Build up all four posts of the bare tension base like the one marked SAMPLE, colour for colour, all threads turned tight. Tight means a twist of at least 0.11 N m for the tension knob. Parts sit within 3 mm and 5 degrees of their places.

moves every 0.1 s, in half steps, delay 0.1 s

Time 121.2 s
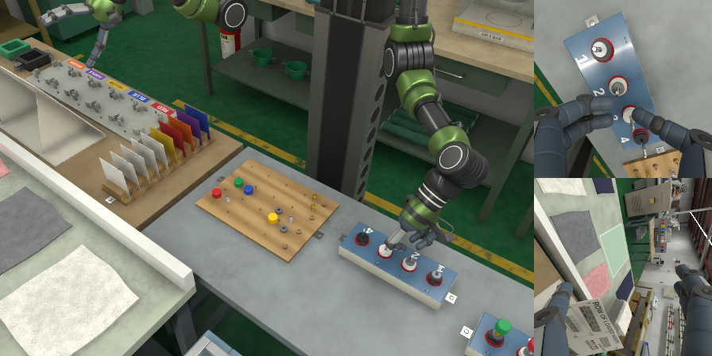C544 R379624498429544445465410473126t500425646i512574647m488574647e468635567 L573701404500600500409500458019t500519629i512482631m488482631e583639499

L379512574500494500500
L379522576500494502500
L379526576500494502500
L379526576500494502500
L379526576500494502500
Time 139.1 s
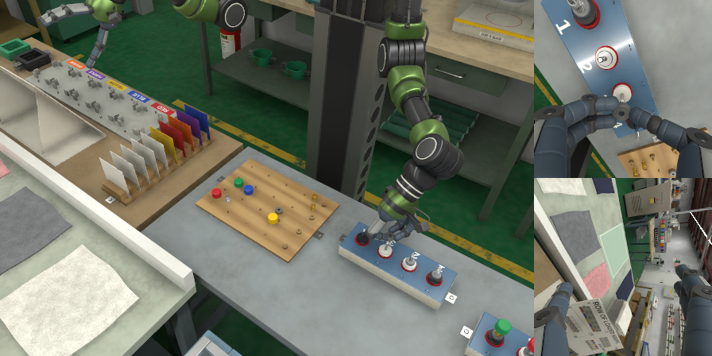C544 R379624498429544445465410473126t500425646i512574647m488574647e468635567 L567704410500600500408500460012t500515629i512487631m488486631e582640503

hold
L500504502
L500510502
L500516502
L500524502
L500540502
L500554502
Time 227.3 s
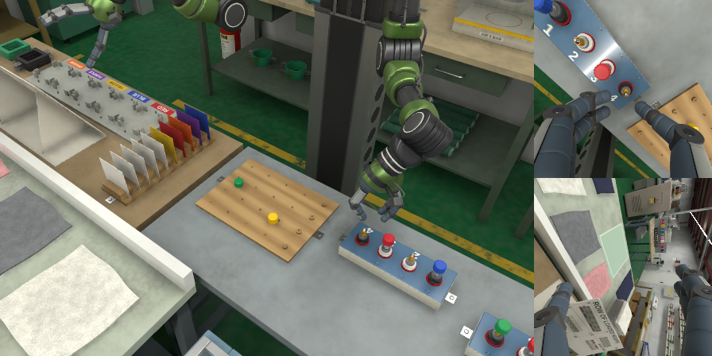C544 R379624498429544445465410473126t500425646i512574647m488574647e468635567 L555691419500600500401500488030t500524645i512477647m488477647e580640507

L390522583500498502500
L392522585
L392524585
L392522585
L390522583500498502500
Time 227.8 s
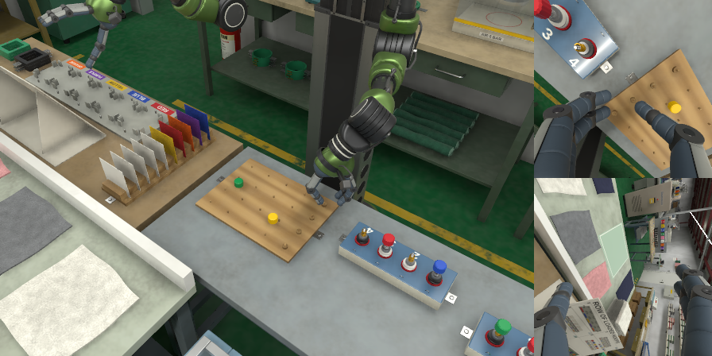C544 R379624498429544445465410473126t500425646i512574647m488574647e468635567 L532695435500600500401500487030t500524645i512477647m488477647e581641518

L390522583
L390524583
L392524583
L392522585500498502500
L390522583
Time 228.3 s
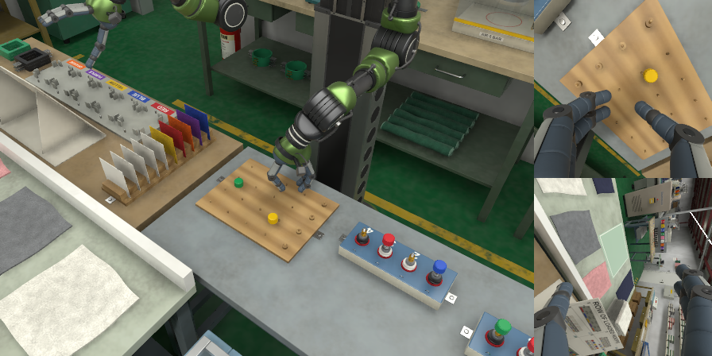C544 R379624498429544445465410473126t500425646i512574647m488574647e468635567 L507701453501600500401501486030t500524645i512477647m488477647e582641520

L390522583
L396524580
L403524575
L416522565
L431522555
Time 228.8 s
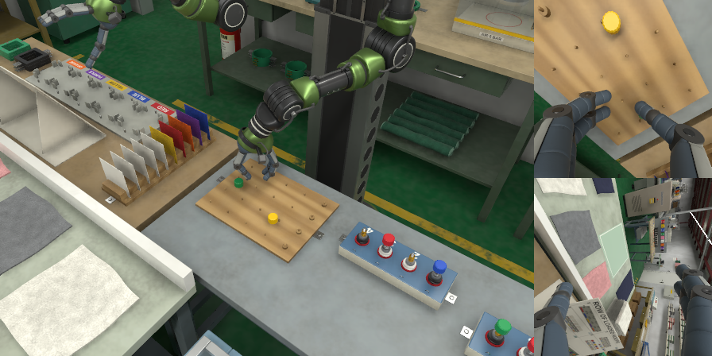C544 R379624498429544445465410473126t500425646i512574647m488574647e468635567 L486706469500600500401500485030t500524645i512477647m488477647e576641516

L449520541
L465518529
L480514519
L489510509
hold
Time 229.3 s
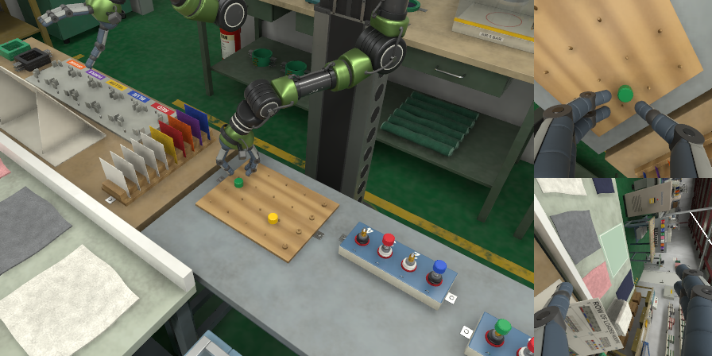C544 R379624498429544445465410473126t500425646i512574647m488574647e468635567 L476710476500600500401500485030t500524645i512477647m488477647e571641515

hold
hold
L502504500
L502524498500498500500
L499546496
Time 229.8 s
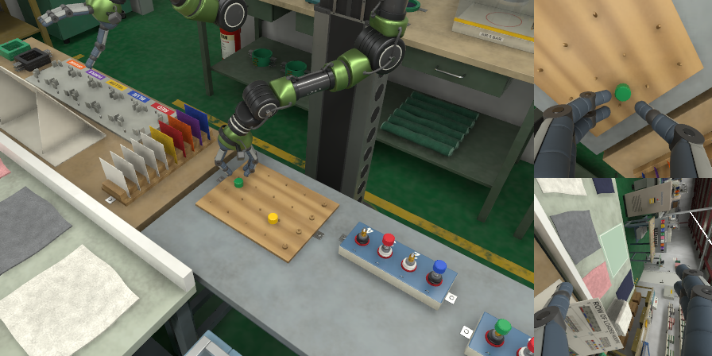C544 R379624498429544445465410473126t500425646i512574647m488574647e468635567 L476711476500600500401500485030t500524645i512477647m488477647e571641515

L499552496
L500544498
L502526500
hold
hold
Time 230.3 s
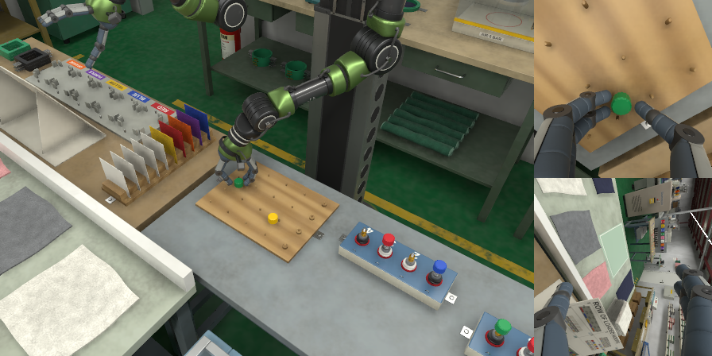C544 R379625498429544445465410473126t500425646i512574647m488574647e468635567 L476719475500600500401500484030t500524645i512477647m488477647e569640514

L502500502
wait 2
Lt500495500i500505500m500506500
hold
Lt500495500i500505500m500506500
Lt500495500i500505500m500506500
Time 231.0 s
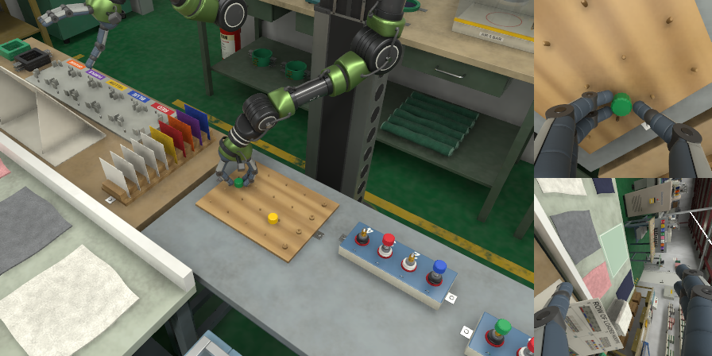C544 R379625498429544445465410473126t500425646i512574647m488574647e468635567 L476720475500600500401500484022t500520645i512481647m488481647e569640514

Lt500500501i500505500m500506500
Lt500499499i500501499m500502499
Lt500495498i500502499m500503498
Lt500491497i500503499m500504498
L509490495m500505498
L524478485t500493498i500505498m500506498
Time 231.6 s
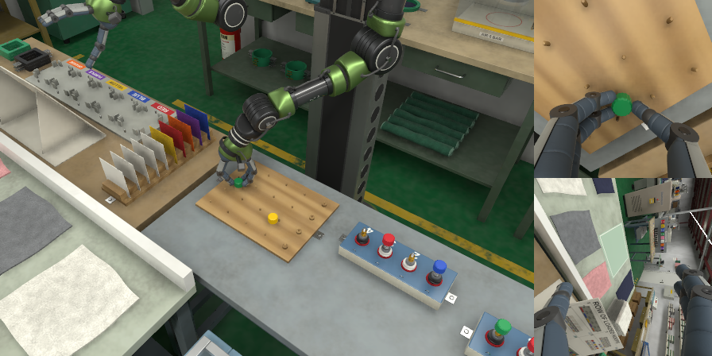C544 R379624498429544445465410473126t500425646i512574647m488574647e468635567 L476720475500600500401500484018t500518645i512483647m488484647e569640514

L546466470500498500500t500494498i500506498
L574462450500494500500
L594462435500488500500
L605466428500484500500
L609468425500482500500
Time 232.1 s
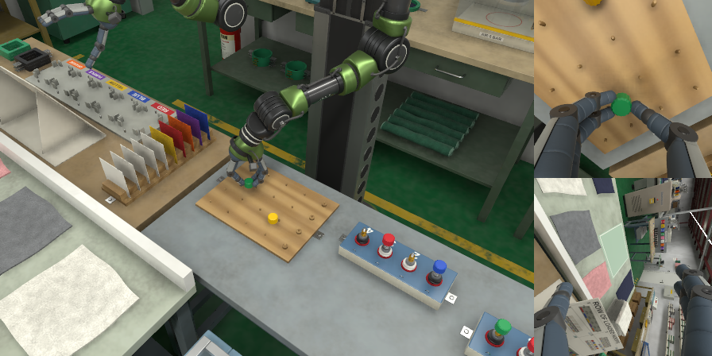C544 R379624498429544445465410473126t500425646i512574647m488574647e468635567 L485714469500600500402500481017t500517645i512483647m488483647e575641516

L611470425498480498500
L611470423498480498500
L611472423498480498500
L609472423500480498500
L609472425500480500500
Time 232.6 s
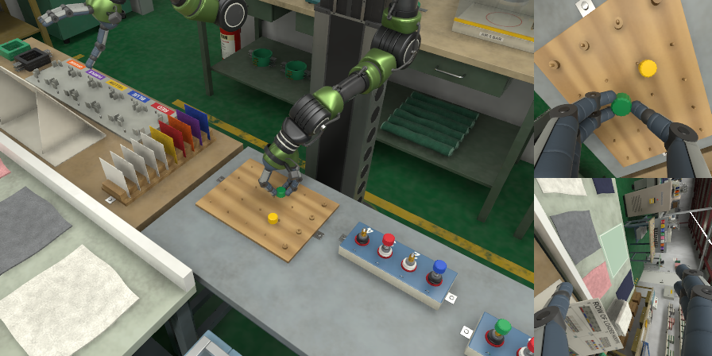C544 R379624498429544445465410473126t500425646i512574647m488574647e468635567 L509707451499600500406499467017t500517645i512483647m488483647e584641522

L609472423500480500500
L611472423500480498500
L611470423500480498500
L611470423498478498500
L607474427498480498500
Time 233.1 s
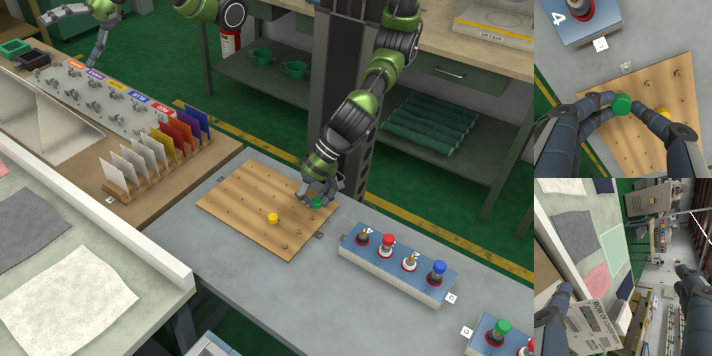C544 R379624498429544445465410473126t500425646i512574647m488574647e468635567 L532702436500600500411500454017t500517645i512483647m488484647e583641522

L600476432498482498500
L589482440500486498500
L576488448
L559494460
L543500472500498500500
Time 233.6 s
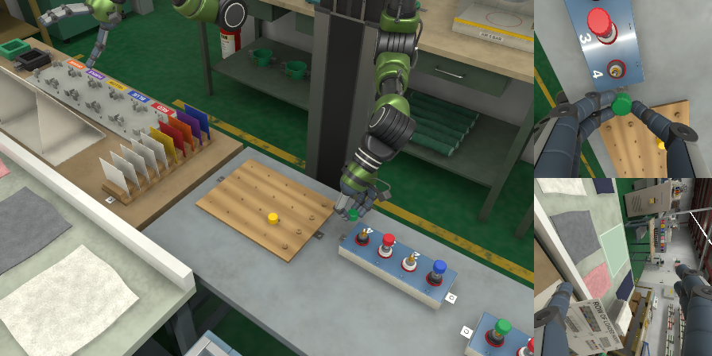C544 R379624498429544445465410473126t500425646i512574647m488574647e468635567 L550698423500600500416500445017t500517645i512483647m488484647e581641517

L528504482
L515504492
L508504497
L504502499500500498500
hold
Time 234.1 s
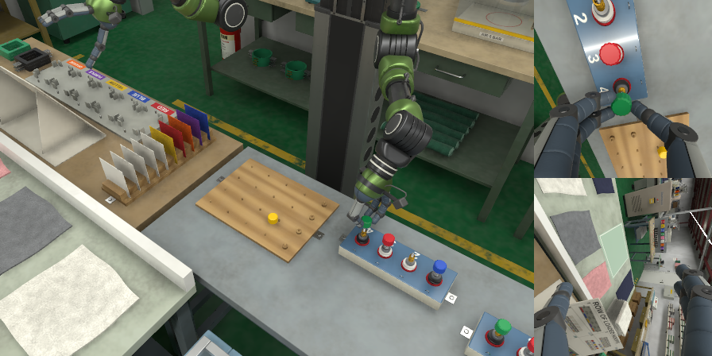C544 R379624498429544445465410473126t500425646i512574647m488574647e468635567 L555699420500600500417500444017t500517645i512483647m488484647e581641515

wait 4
L501498504
hold
hold
L500498502
hold
hold
L500504502
L500510502
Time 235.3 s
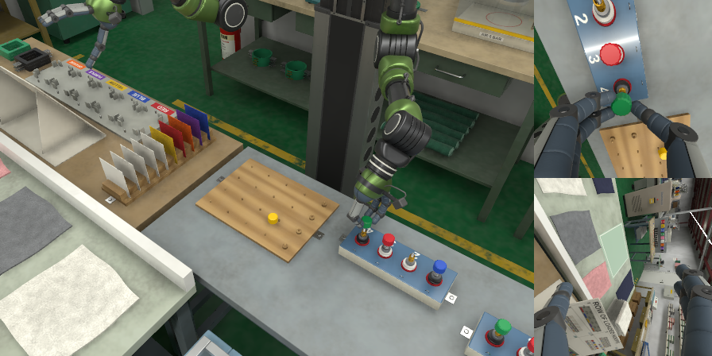C544 R379624498429544445465410473126t500425646i512574647m488574647e468635567 L555699420500600500417500445017t500517645i512483647m488484647e581641515

L500514502
L500514502
L502514502
L502512502
L502508502
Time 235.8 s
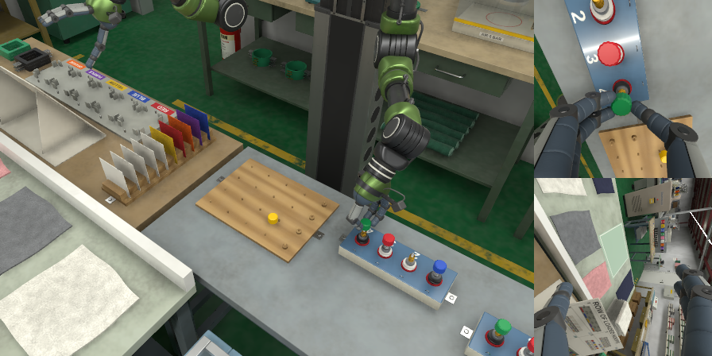C544 R379624498429544445465410473126t500425646i512574647m488574647e468635567 L554702420500600500417500445017t500517645i512483647m488484647e581641515

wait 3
L500500502t500497499i500503499m500503499
Lt500499500i500500501m500500501
Lt500501500i500498500m500498500
Lt500503500i500497500m500497500
Lt500504500i500496500m500496500
Li500497500m500497500
